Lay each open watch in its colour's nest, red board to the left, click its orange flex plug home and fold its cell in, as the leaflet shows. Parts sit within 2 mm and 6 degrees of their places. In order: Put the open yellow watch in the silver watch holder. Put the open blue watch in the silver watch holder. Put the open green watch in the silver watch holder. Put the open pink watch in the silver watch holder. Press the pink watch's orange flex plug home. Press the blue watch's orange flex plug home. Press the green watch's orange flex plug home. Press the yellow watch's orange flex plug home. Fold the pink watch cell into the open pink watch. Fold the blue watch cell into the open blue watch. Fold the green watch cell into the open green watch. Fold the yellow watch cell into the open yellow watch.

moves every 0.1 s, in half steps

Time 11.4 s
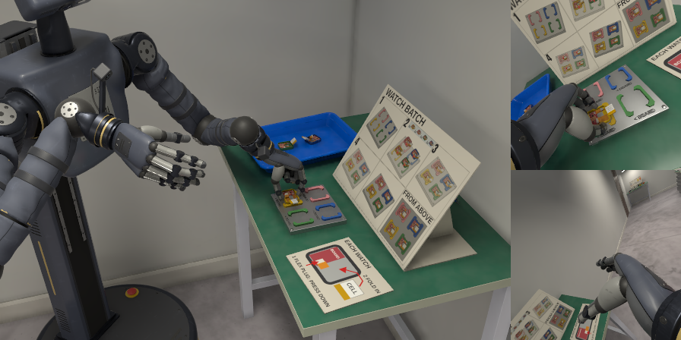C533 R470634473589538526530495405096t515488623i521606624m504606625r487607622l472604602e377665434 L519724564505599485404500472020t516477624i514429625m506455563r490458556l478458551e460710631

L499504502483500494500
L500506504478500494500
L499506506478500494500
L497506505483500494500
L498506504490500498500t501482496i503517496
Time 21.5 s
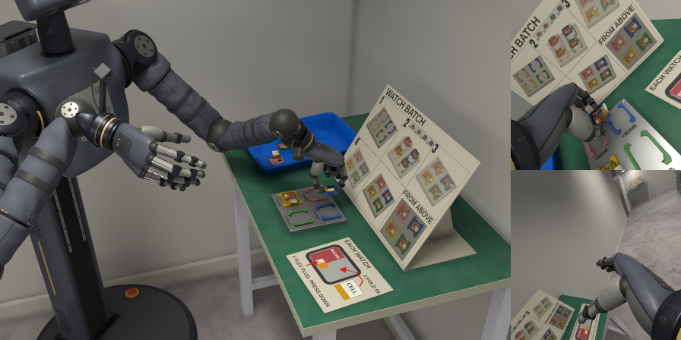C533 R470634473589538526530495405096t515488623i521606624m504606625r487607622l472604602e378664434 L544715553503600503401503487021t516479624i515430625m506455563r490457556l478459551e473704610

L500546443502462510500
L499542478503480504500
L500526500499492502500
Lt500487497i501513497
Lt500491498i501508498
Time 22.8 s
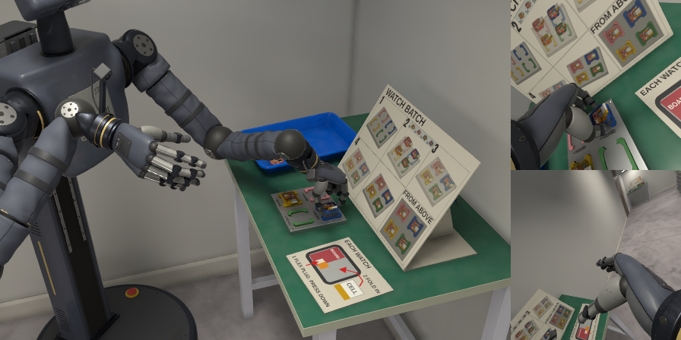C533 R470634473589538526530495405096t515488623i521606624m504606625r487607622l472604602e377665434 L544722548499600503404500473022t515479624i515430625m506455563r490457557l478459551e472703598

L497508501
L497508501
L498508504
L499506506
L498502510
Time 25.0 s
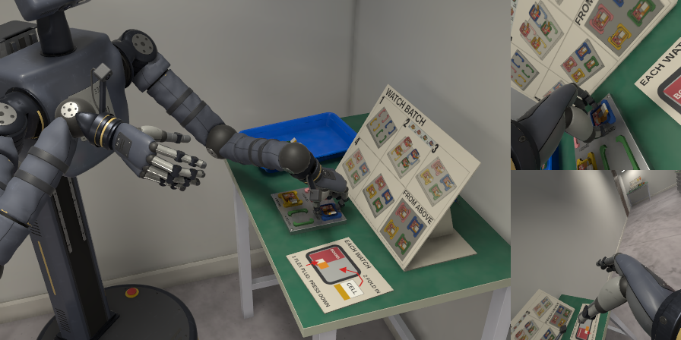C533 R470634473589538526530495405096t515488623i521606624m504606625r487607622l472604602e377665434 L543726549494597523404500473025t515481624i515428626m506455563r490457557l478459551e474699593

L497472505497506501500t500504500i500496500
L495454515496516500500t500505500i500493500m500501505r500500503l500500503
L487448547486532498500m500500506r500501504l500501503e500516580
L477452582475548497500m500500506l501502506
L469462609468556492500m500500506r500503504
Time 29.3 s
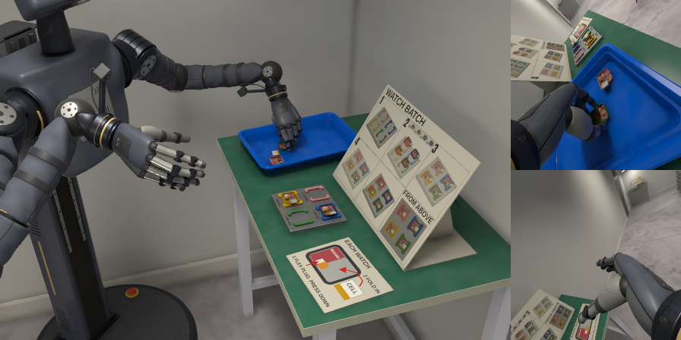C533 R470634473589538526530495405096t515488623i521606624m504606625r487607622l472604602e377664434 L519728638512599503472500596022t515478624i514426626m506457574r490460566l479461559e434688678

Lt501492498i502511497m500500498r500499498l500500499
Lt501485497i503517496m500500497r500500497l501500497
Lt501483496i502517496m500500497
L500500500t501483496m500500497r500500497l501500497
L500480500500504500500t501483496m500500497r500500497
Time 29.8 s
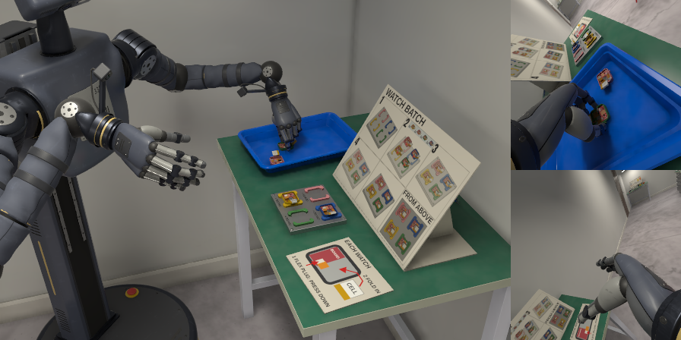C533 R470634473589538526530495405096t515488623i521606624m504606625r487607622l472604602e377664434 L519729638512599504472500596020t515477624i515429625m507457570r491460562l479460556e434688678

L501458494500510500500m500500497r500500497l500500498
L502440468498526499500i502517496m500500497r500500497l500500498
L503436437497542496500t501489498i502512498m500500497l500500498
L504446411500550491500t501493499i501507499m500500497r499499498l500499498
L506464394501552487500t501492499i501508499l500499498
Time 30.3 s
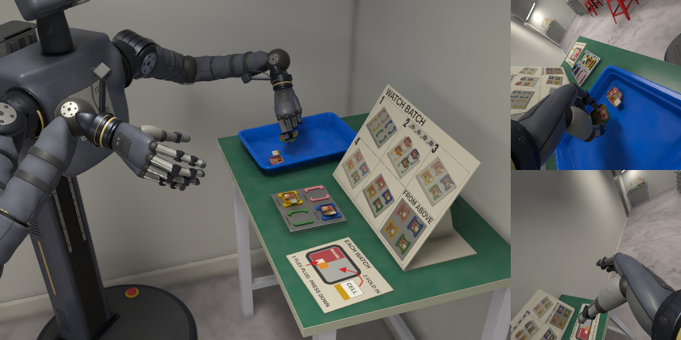C533 R470634473589538526530495405096t515488623i521606624m504606625r487607622l472604602e377664434 L520716629515599499496501600020t515477624i515429625m507457566r491460559l479460553e445681679

L505476385504552486500t501490498i501510498m500499498r500499499
L504484383504548486500t501488498i502512498r500499499l500499499
L506490384501546489500t501486497i502514497r500499499l500499499
L506494384500544491500t501484496i502516496m500499499r500499499
L507496382500544496500t501483496i501517496r500499499
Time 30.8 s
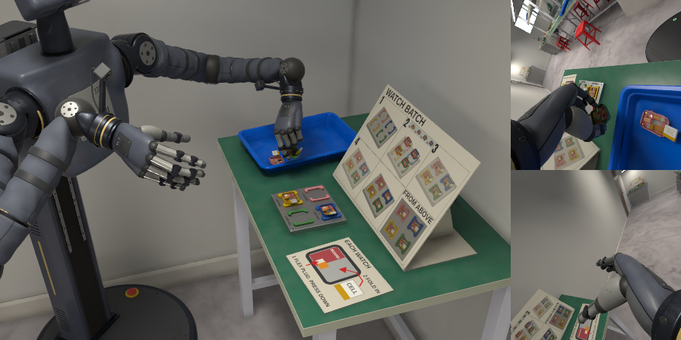C533 R470634473589538526530495405096t515488623i521606624m504606625r487607622l472604602e377664434 L522711594525597493544495589020t515477624i515429625m507455563r490459557l478458551e466679667

L509498383498546499500r500499499
L510502381496548500500i502517496r499498499
L509506383494548504500
L509510383493550506500t501486497i503514497
L510516385492554503500t501488497i502512497
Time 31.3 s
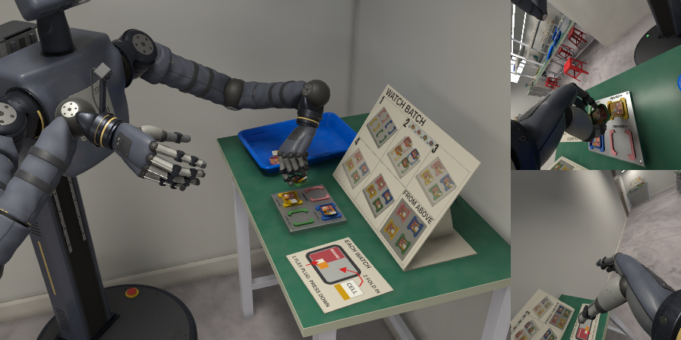C533 R470634473589538526530495405096t515488623i521606624m504606625r487607622l472604602e377664434 L524712562516597479580500561021t515477624i515429625m507455563r490457556l478458551e484685635

L507528400490554498500t500489498i501511498
L504540420491550496500t500488497i501513497
L502544454494534495500t501485497i502514497
L501538483495516496500t501484496i502516496
L501522498497506496500t501486497i502514497
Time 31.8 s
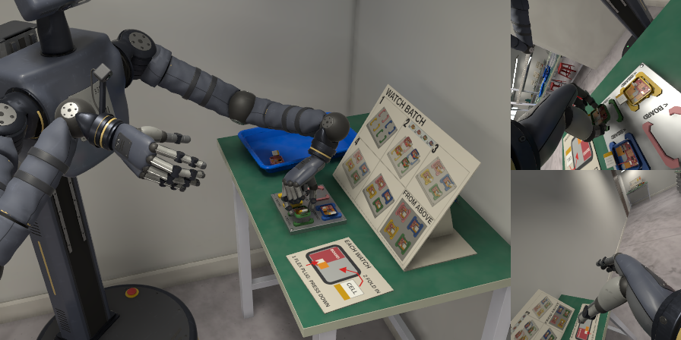C533 R470634473589538526530495405096t515488623i521606624m504606625r487607622l472604602e377664434 L524721543508595469596501528021t515477624i515429625m507455563r490457556l478458551e489684614

L500508500t501491498i501509498
Lt501493499i501507499
hold
Lm500500501r500500501
hold
hold
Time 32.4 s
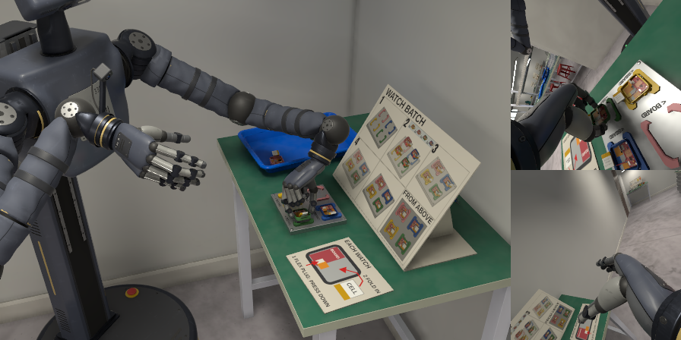C533 R470634473589538526530495405096t515488623i521606624m504606625r487607622l472604602e377664434 L525723543509594468596500527022t516478624i515428625m507455563r490457557l478458551e489684613

L500502500
L500504500
L499508502
L500508504
L499506506
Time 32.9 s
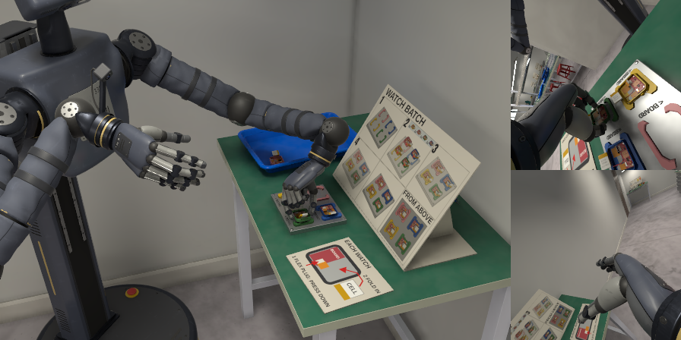C533 R470634473589538526530495405096t515488623i521606624m504606625r487607622l472604602e377664434 L525724544509594468596500527022t516478624i515428625m507455564r490457557l478458551e488685614

L498504508
L498502510502500501500
L497500507504500500500
L499500502510500502500
L501502498517500506500
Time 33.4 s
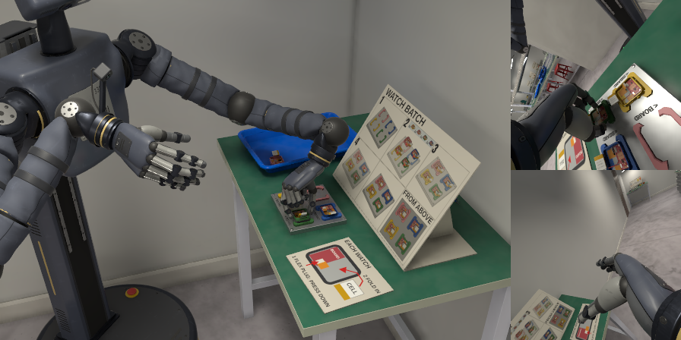C533 R470634473589538526530495405096t515488623i521606624m504606625r487607622l472604602e377664434 L524725545507596473596500527022t515478624i515428625m507455564r490457557l478458551e489685614

L501504494522500506500
L501504494522500506500
L502502496516500503500
L501502498510500502500
hold
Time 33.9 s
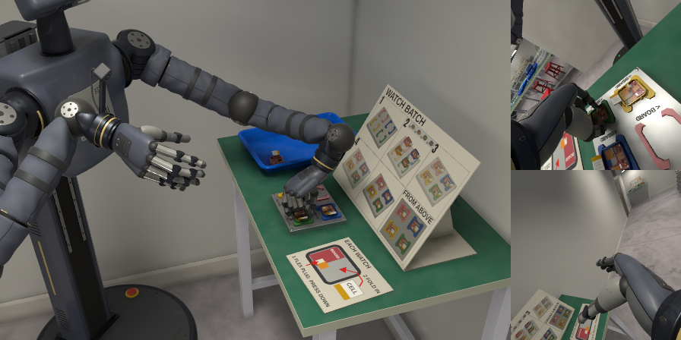C533 R470634473589538526530495405096t515488623i521606624m504606625r487607622l472604602e377664434 L524726545503599488596500527022t516478624i515428625m507455564r490457557l478458551e491681606

L501502498503500499500
Lt500490498i502509498
Lt500489498i502511498m500500499r500500499
Lt500491498i501509498
Lt500497500i500503500m500501500r500500499
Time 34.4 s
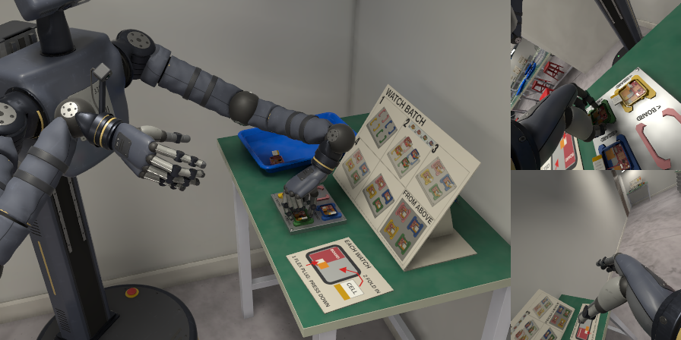C533 R470634473589538526530495405096t515488623i521606624m504606625r487607622l472604602e377664434 L524726545504599489596499526021t515478624i515428625m507455563r490457556l478458551e491680605

Lt500501500i499499500m500500501r500500501
L500500500t501502500i500497500
L500494500t500503500i500496500
L500474504t500504500i500495500
L499452513498500499500t500506500i500494500m500501504r500500502l500500503e512478530
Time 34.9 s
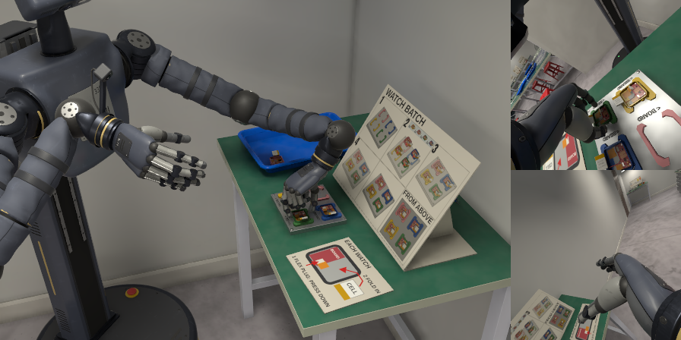C533 R470634473589538526530495405096t515488623i521606624m504606625r487607622l472604602e377664434 L524724545504599489596499527027t515482624i515424625m507455564r490457557l478458551e491680606

L493444543499502493500i500496500m500500506r500502506l500501503e516468574
L486446577500502487500t500503500m500500506r500501504l501502506e511466613
L480460603501502483500m500500505l500501503e493476632
L476474617502502481500m500501504r500502504l500500503
L475486623501502483500m500501503l500500502
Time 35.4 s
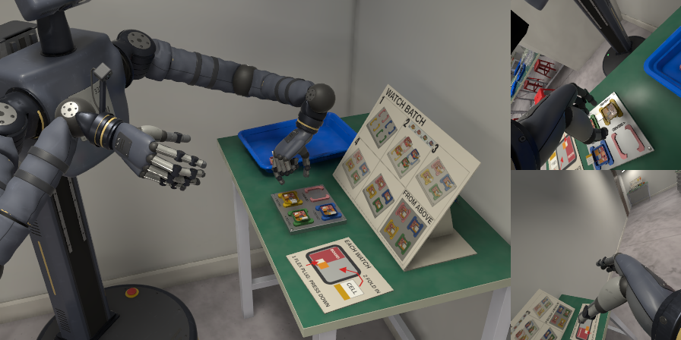C533 R470634473589538527530495405096t515488623i521606624m504606625r487607622l472604602e377665434 L521711569519598489596484525033t515486624i515420625m507456573r490460564l478460557e491673634

L479492625499502488500r500501503
L481496626496504498500
L481500626494504508500r500500501l501500501
L482506627491504515500
L486512624489506519500l501501501
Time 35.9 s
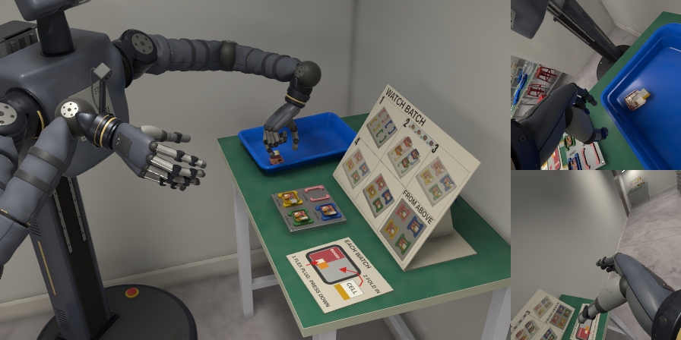C533 R470634473589538527530495405096t515488623i521606624m504606625r487607622l472604602e377665434 L515711604515597482597489522033t515486624i515420625m507456574r490460566l479460559e478665664

L487522611491506520500
L488532592492506516500
L492538558496504509500
L497538525498502504500
L497524505
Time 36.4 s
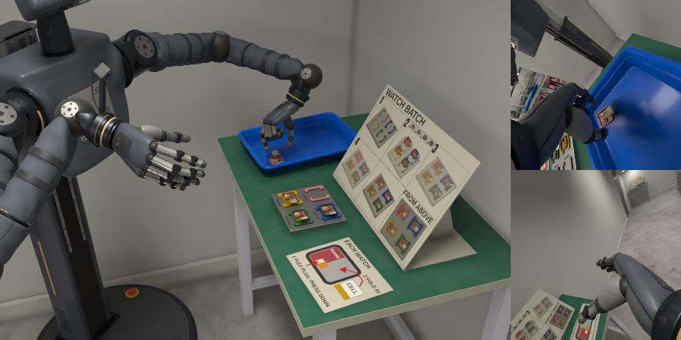C533 R470634473589538526530495405096t515488623i521606624m504606625r487607622l472604602e377665434 L513719620505597476598500519033t515486624i515420625m507456574r490460566l479461560e471661673

hold
hold
L500500500
hold
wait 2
L497508488500498500500
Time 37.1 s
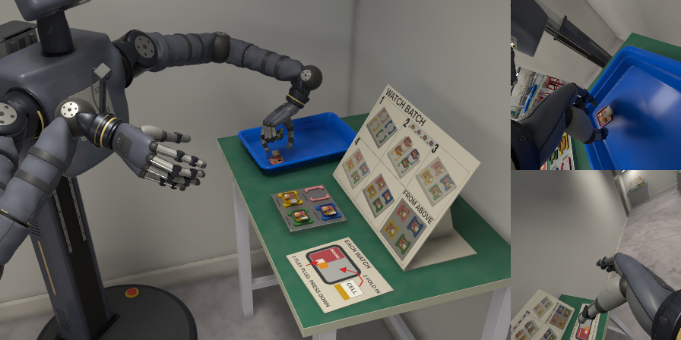C533 R470634473589538526530495405096t515488623i521606624m504606625r487607622l472604602e377665434 L513720620505597477598500519033t515486624i515420625m507456574r490460566l479461560e471662672

L495518478
L497528483e506508492
L499530493
L501528498
L499524502
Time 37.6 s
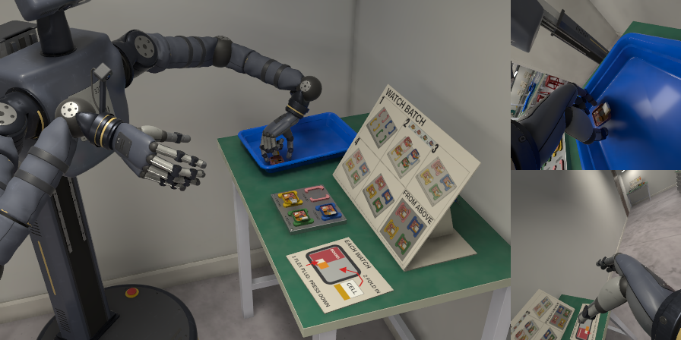C533 R470634473589538526530495405096t515488623i521606624m504606625r487607622l472604602e377665434 L512728617505597477598500520033t515486624i515420625m507456574r490460566l479461560e472664670

L499514502
hold
hold
Lt500495500i500505500
hold
Lt500495500
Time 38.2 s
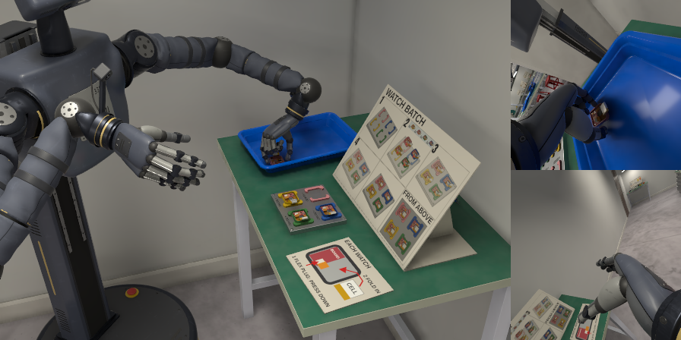C533 R470634473589538526530495405096t515488623i521606624m504606625r487607622l472604602e377665434 L512729617505597477598500520029t515483625i514424625m507456574r490460566l479461560e472665670

Lt500495500i500505500
Li500505500
Lt500496500i500505500
Lt501495500i501506500
Li501506500
L500504500t501499500i501503500
Lt501493498i502509498m500500499r500499499l500500499
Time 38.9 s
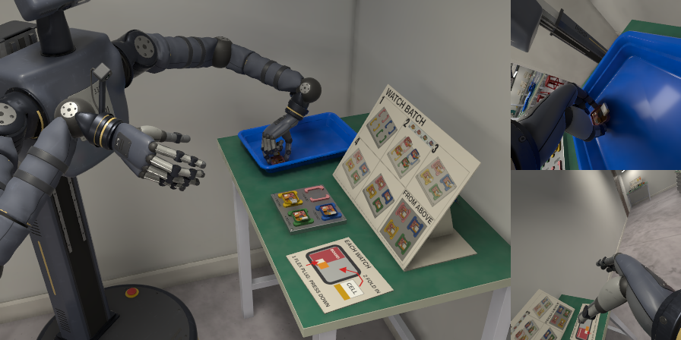C533 R470634473589538526530495405096t515488623i521606624m504606625r487607622l472604602e377665434 L512728617505597477598500520022t515479625i515428626m507456574r490460566l479461560e472665670

Lt501486497i502515497m500500497r500500497l500500497
Lt501482495i502518495
L502490501500496500500t501483496m500500497r500500497l501500497
L503468499501488503500t501483496i503518495m500500497r500500497l501499497
L504450491502472505500t501486497i503516496m500500497r500500497
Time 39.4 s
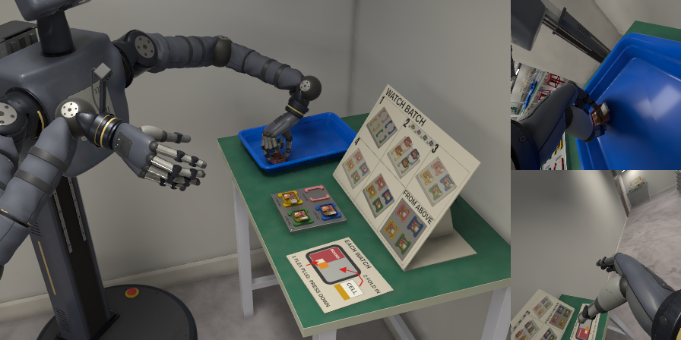C533 R470634473589538526530495405096t515488623i521606624m504606625r487607622l472604602e377665434 L513726617505597477597501524020t515478624i515429625m507456569r490460562l479461555e471664671

L508444484506454510500t500491498i501510498m500500497r500500497l500500498
L512450475510438511500t500492499i500508499m500500497r500500497l500500498
L516462466515430511500i501508499m500500497
L518472462518426509500i502509498m500500497r500499498l500499498
L520478458520426505500t501489498i502511498m500499498
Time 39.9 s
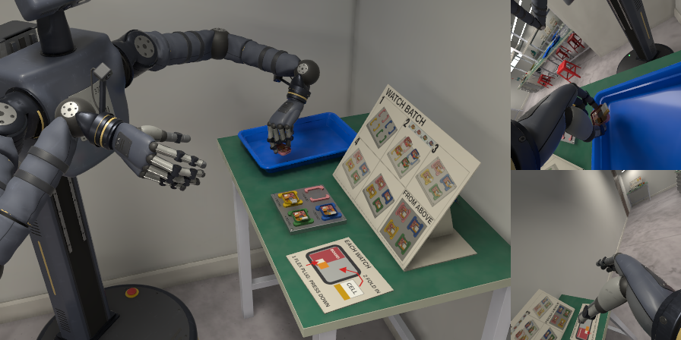C533 R470634473589538526530495405096t515488623i521606624m504606625r487607622l472604602e377665434 L516714610505600492568503573021t515478624i515429626m507456565r490460558l479460552e470659674

L521482455522426501500t501487497i501513497r500499499l500499499
L523486451521426497500t501485497i501514497m500499499r500499499l500499499
L524490449519424493500t502484496i502516496
L526492448515424492500t502482496i503518496r499499499
L526494448511424490500r499499499
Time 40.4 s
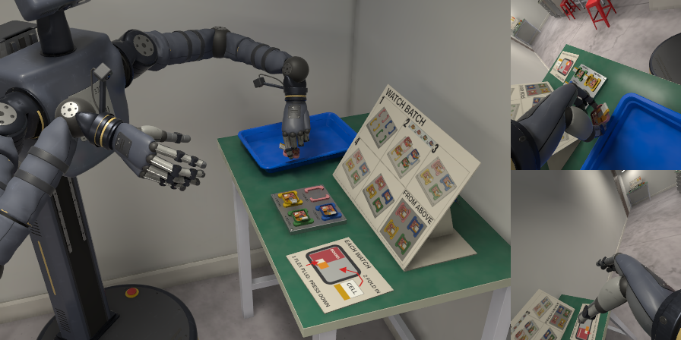C533 R470634473589538526530495405096t515488623i521606624m504606625r487607622l472604602e377665434 L522711599505599513511487598021t515478624i515429625m507455563r490459557l478459551e472658673

L526496448509424486500i502518495
L526500448502424486500r500498499
L526500448496424485500e520522472
L527502451491424487500
L527504453488424488500
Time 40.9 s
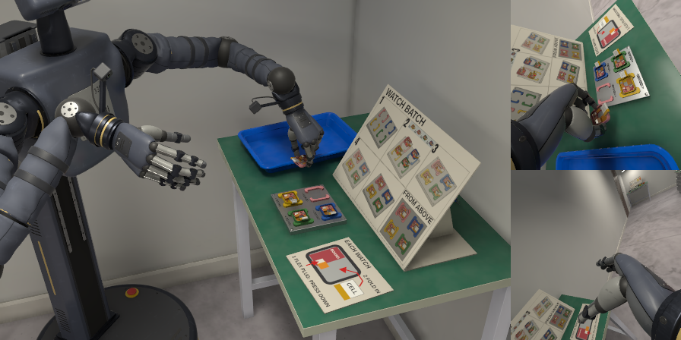C533 R470634473589538526530495405096t515488623i521606624m504606625r487607622l472604602e377664434 L530710584503598517437488577021t515478624i515430625m507455563r490457556l478458551e477664666

L525508456486424491500
L524510458484424492500
L523514460486424493500
L521518464488424497500
L517524468492426498500
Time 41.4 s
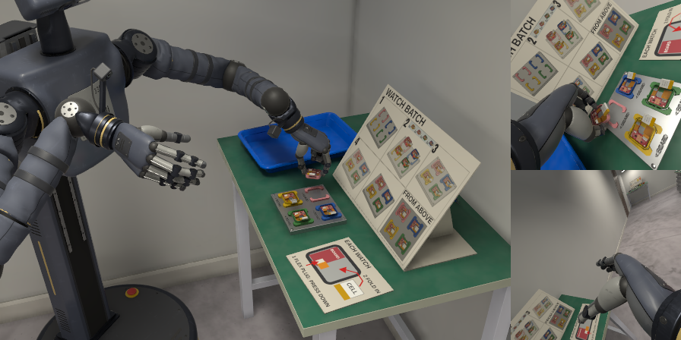C533 R470634473589538526530495405096t515488623i521606624m504606625r487607622l472604602e377664434 L536713572500600504402499517021t515478624i515430625m507455563r490457556l478458551e482678649

L514530476496430498500
L510534483501444498500e512530433
L504538491503464499500
L501530498503480499500t500485497i502515497
L500516500t500490498i502509498
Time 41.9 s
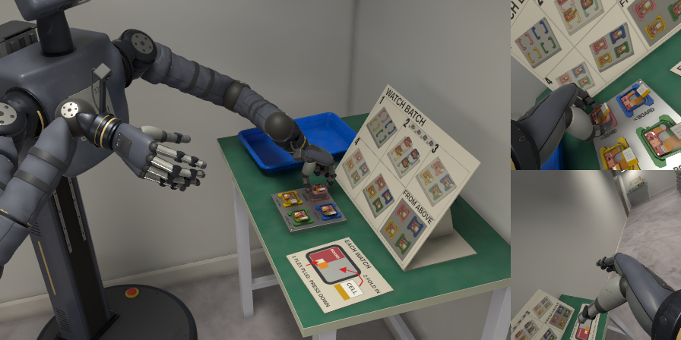C533 R470634473589538526530495405096t515488623i521606624m504606625r487607622l472604602e377664434 L538722568499600503404500474021t515478624i515430625m507455563r490457556l478458551e484686635

Lt500492499i501508499
hold
Lr500500501
Ll500500501
hold
hold
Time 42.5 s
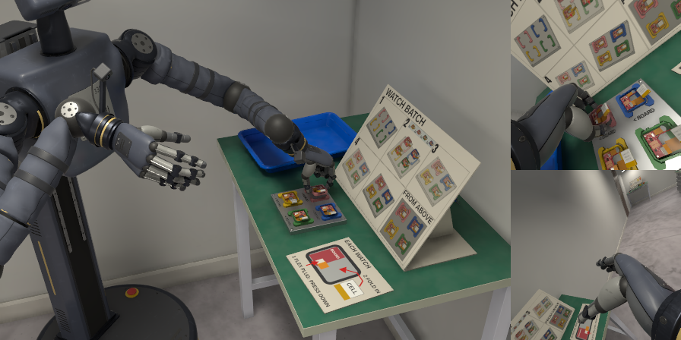C533 R470634473589538526530495405096t515488623i521606624m504606625r487607622l472604602e377664434 L538722568500600503404500473022t515479625i515429626m507455563r490457557l478458552e484686634

L497502501
L497506501499502502500
L499508502
L500508504
L497506505
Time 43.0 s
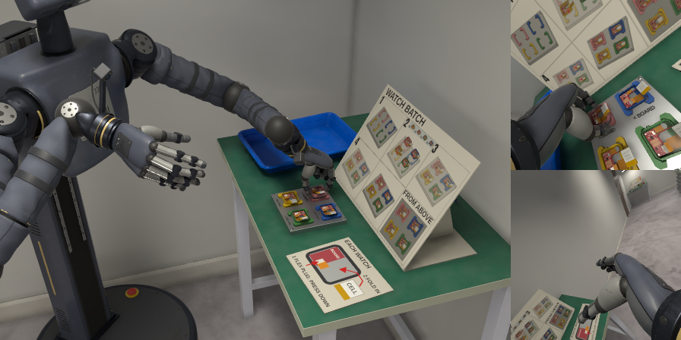C533 R470634473589538526530495405096t515488623i521606624m504606625r487607622l472604602e377664434 L538724569499600503403499474022t515479625i515429626m507455563r490457557l478458552e483686635

L497502507
L498500508
L498502508503500499500
L499502502510500502500
L501504498517500506500
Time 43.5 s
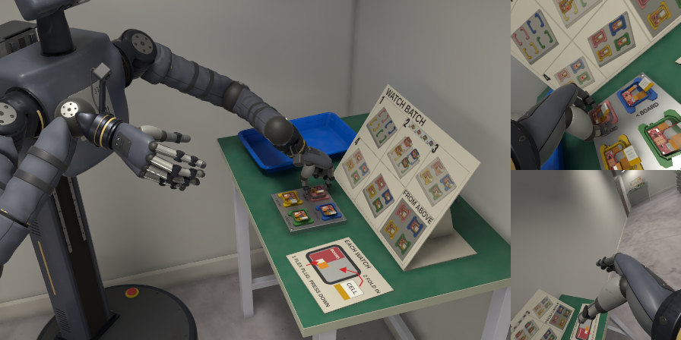C533 R470634473589538526530495405096t515488623i521606624m504606625r487607622l472604602e377664434 L537725570498600506403500474022t515479625i515429626m507455563r490457557l478458552e483686636

L502506496522500506500t500491498i501508498
L502506496522500506500
L500506496518500504500t500490498i501509498
L499504497510500502500t500491498i501508498
L501502498504500502500
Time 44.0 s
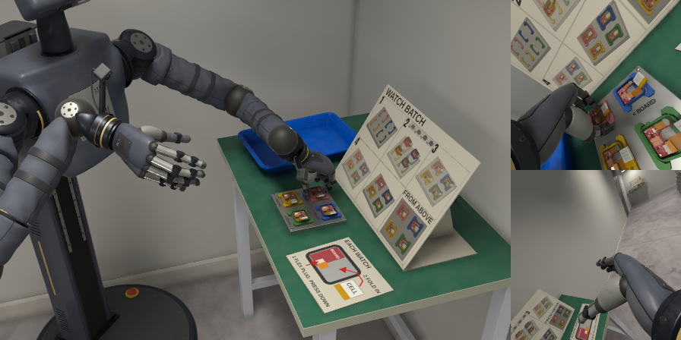C533 R470634473589538526530495405096t515488623i521606624m504606625r487607622l472604602e377664434 L538726570494597522403500474022t515479624i515429625m507455563r490457557l478458552e486686628

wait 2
Lt500491499i501508499m500500501
Lt500493499i501506499
L499500502t500498500i500502500m499500500
Lt500501500i500499500m500500499
L500498500t500502500i500498500
L500492500t500503500i500497500
L500472500499502497500t500504500i500496500
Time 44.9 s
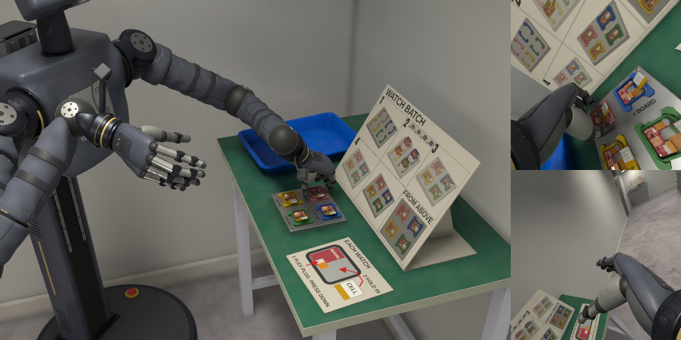C533 R470634473589538526530495405096t515488623i521606624m504606625r487607622l472604602e377664434 L538726569494597522403500474025t515481624i515427625m507455563r490457557l478458552e486686627

L499450502495508496500t500505500i500494500m500501505r500502503l500500502
L496442505486518487500m500501506r500501503l501502505
L491446509477530474500m500500506r500503504l500501503e486480582
L485458513470540461500m500500506r500502504l501503504
L481472513470548460500i500499500m500500505r500502504l501501503
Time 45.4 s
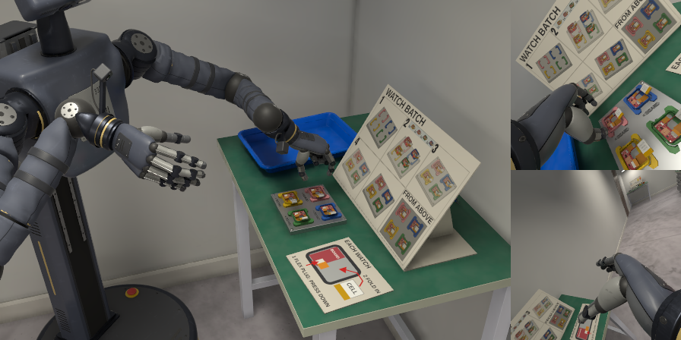C533 R470634473589538527530495405096t515488623i521606624m504606625r487607622l472604602e377665434 L537712570516599506401516494032t515486624i515421625m507456570r490460562l478460556e483681644

L481490509489554473500l501501503
L484504506509554485500m500500502r500500502
L492518503511542490500r500500502l500500501
L495526502506526492500
L496518503502512496500r500499501
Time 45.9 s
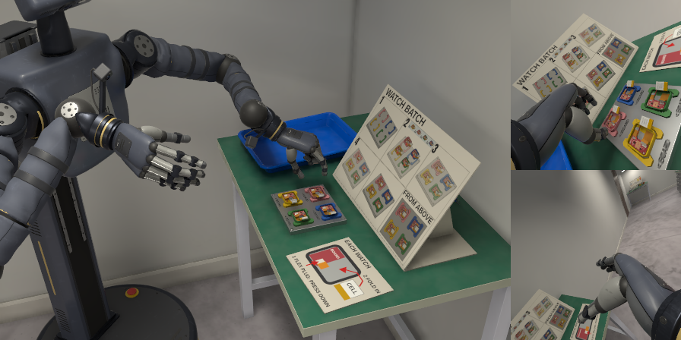C533 R470634473589538526530495405096t515488623i521606624m504606625r487607622l472604602e377665434 L534714572532595496411531533033t515486624i515420625m507456574r490461565l479461559e476675661

L499506502
hold
hold
hold
hold
hold
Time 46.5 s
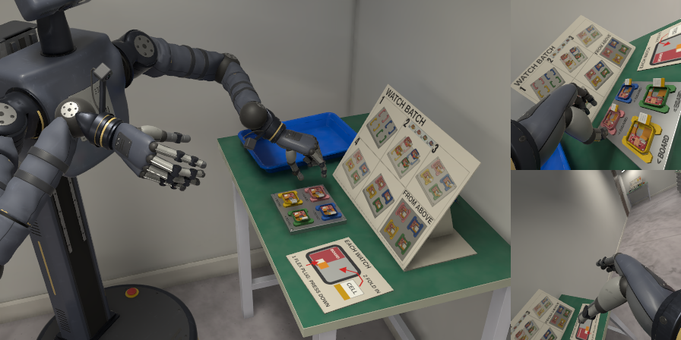C533 R470634473589538526530495405096t515488623i521606624m504606625r487607622l472604602e377665434 L534714572532595495412531535033t515486624i515420625m507456574r490460566l479461559e475675661

Lt516494501i501489500m499500505r500500501
Lt542471493i503470495m498490532r499500517l500501504
Lt552449477i506453485m497447551r496474548l497492529
Lt535434460i509452474m498403528r492422546l486458544
Lt503437455i509472481m500404493r493403515l478424524
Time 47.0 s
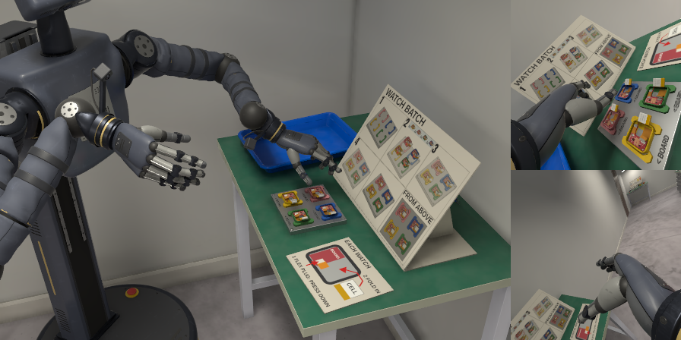C533 R470634473589538526530495405096t515488623i521606624m504606625r487607622l472604602e377665434 L534715572532595495412531535035t571438604i521373612m503404627r486432616l475452591e475675661

Lt486458470i506487489r496425483l484430499
Li503494494m501488491r501476488l495463487
Lt492497500i497506507m500507506r501496497l501488491
Lt496513510i491536524m499547520r501521512l501502502
Lt491528514i491570528m500588500r504571509l506538513
